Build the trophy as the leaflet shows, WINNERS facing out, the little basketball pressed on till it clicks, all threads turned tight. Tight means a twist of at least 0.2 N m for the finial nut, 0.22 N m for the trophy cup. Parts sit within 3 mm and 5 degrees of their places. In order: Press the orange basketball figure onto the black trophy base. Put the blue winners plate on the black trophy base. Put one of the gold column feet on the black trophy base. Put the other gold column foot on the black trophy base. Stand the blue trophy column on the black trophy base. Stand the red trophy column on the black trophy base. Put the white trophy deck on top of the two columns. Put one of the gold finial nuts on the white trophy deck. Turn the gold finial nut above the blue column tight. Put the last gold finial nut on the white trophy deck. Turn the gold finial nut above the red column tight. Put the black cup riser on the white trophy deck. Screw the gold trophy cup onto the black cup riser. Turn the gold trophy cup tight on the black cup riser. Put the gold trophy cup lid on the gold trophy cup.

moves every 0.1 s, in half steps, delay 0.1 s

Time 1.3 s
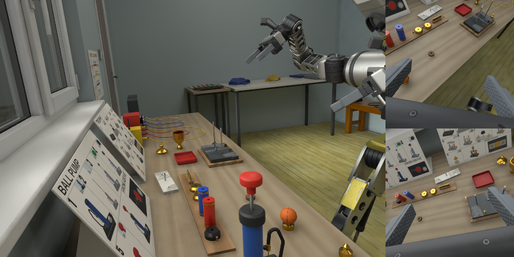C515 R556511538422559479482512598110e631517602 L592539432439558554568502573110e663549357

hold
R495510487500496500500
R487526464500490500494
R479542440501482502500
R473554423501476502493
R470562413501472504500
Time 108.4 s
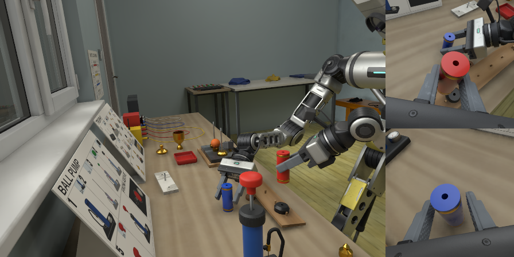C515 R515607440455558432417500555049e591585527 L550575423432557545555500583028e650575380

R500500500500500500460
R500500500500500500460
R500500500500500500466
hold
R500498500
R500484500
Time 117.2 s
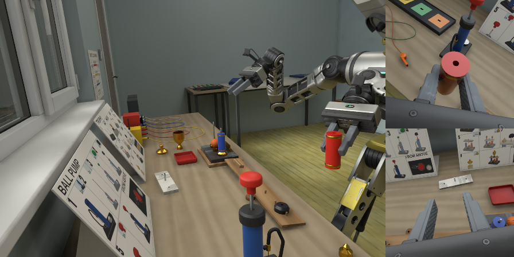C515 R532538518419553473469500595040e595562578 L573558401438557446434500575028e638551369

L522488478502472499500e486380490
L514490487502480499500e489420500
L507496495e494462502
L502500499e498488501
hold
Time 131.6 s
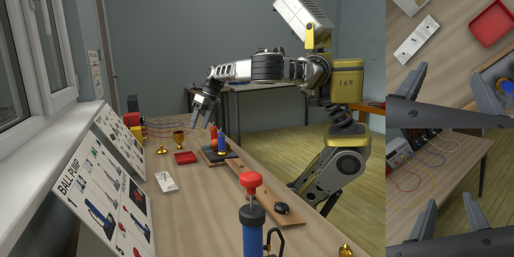C515 R577538680428553545553500585040e664562671 L496571519462593502563524574068e550514455

L437542446490528478504
L438552456493530479500
L439560460493530481503
L438562462495530480500
L438564462495530479503
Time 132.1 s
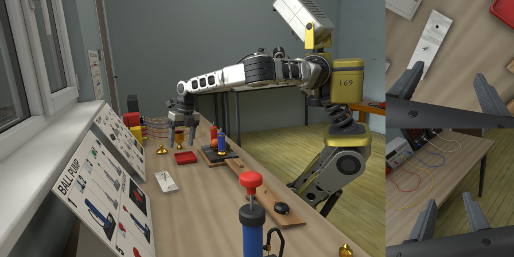C515 R577538680428553545553500585040e664562671 L479585506482598502584514553075e545516459

L441560463495528480500
L446556468494526483500
L460542476496520489500
L473528484497514492500
L486514490
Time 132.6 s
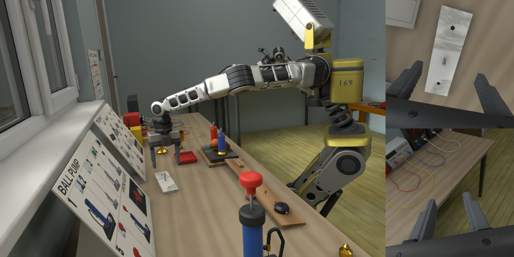C515 R577539680428553545553500585040e664562671 L466599498498600501595501532078e534523477

L492506496499502498500
hold
hold
hold
L500524500500500500495
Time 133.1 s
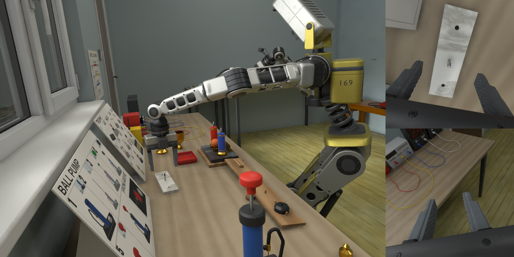C515 R577538680428553545553500585040e664562671 L464600497500600500595500530078e532525481

L500550500500498500491
L500558500
L498550501
L500542500
L500534500
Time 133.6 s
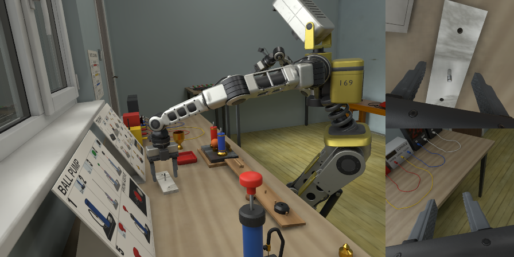C515 R577538680428553545553500585040e664562671 L464612497500600500595500531069e531531484

L500518500
hold
hold
L500500500498500501460
L500500500498500501460
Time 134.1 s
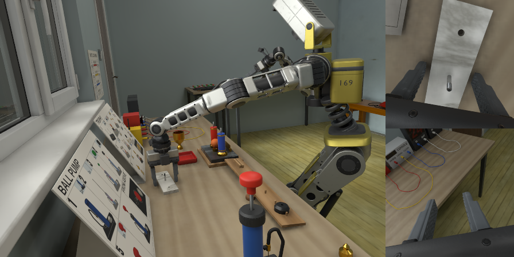C515 R577538680428553545553500585040e664562671 L464615497500600500595500531069e531534486

L500500500500500500460
L500500500500500500490
L500498500500500500490
L500484500500500500490
L500466500
L500450500
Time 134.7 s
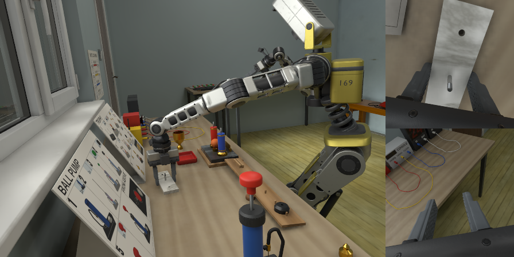C515 R577538680428553545553500585040e664562671 L464615497500600500595500531053e531534485

L500444500
L500452500
L500466500
L500480500
L500488500
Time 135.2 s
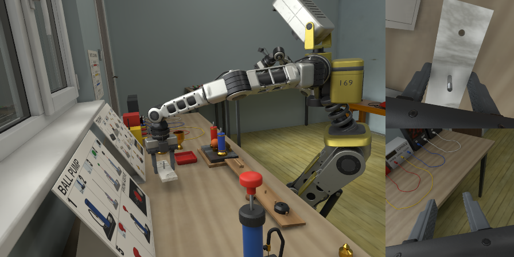C515 R577538680428553545553500585040e664562671 L464603497500600500595500531053e532527481

hold
hold
hold
L514490521
L530478543500502500500
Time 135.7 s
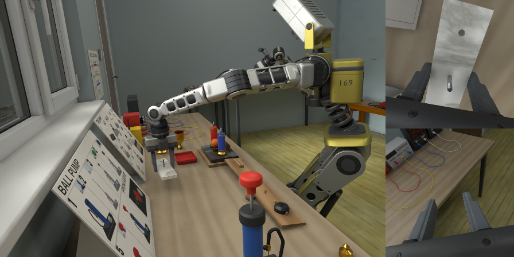C515 R577538680428553545553500585040e664562671 L464601498500600500595500531053e532526481

L543468563500504500500
L552464577500504500500
L556462582500504500500e506466492
L557460584500504500500e503466501
L555460585501504497500e501470508
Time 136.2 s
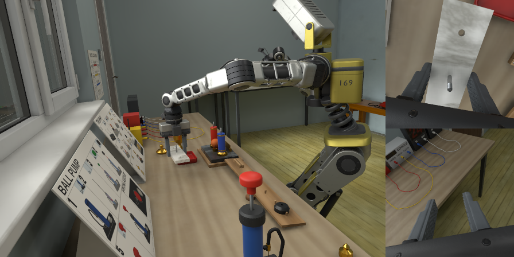C515 R577538680428553545553500585040e664562671 L477593516499600500596501528053e534519476

L555460585501506497500
L555460585
L556460582500504500500
L556462582500506500500
L554460583
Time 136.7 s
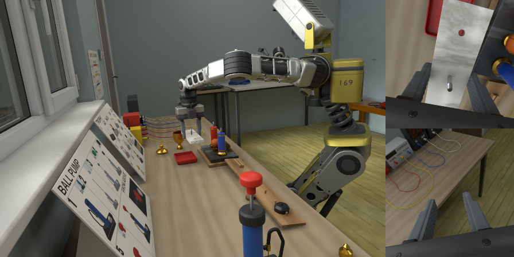C515 R577538680428553545553500585040e664562671 L493583539500600500597501524053e533512480

L553462579500504500500
L548466570500504500500e494474542
L535476551e497478533
L522484533501502497500e497488522
L512490517
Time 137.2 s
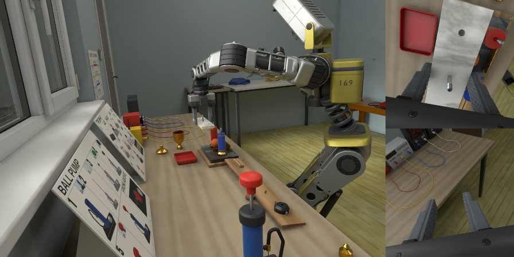C515 R577539680428553545553500585040e664562671 L504575555499600499598501521053e532506490

hold
L501498502
hold
hold
L526500502501500502500
L550502504
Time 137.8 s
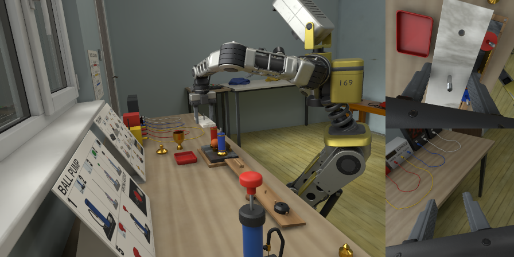C515 R577539680428553545553500585040e664562671 L506574558500600500598500521053e531505492

L560502502
L558504503500502500500
L539508501
L517512500
L504514501
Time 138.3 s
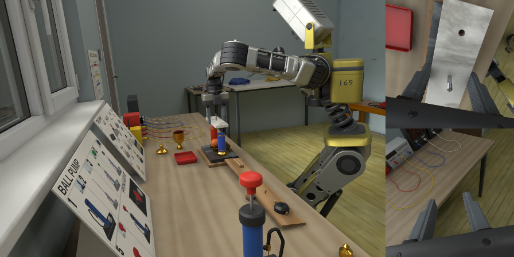C515 R577538680428553545553500585040e664562671 L519576558499600500598501520053e532504489

L500512500
L500506500
hold
hold
hold
L500506500
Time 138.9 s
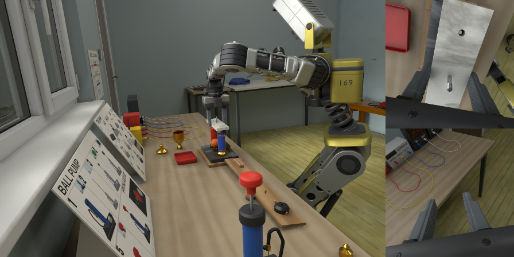C515 R577538680428553545553500585040e664562671 L520578558500600500598500520053e532506489

L500512500
L500514500
L500512500
hold
L500506500
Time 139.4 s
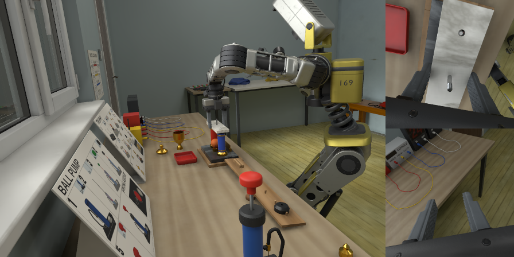C515 R577538680428553545553500585040e664561671 L520581558499600501598501520053e531507489

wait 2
L500498500497498499500
L500492500497496499500
L500490500
hold
L502500499
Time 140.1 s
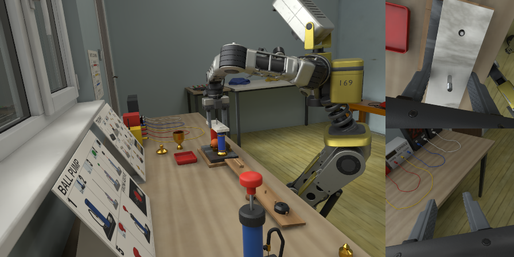C515 R577538680428553545553500585040e664562671 L520580558500600500598500521053e531506490

L503506501
L503508501
L503506501
hold
L500506500
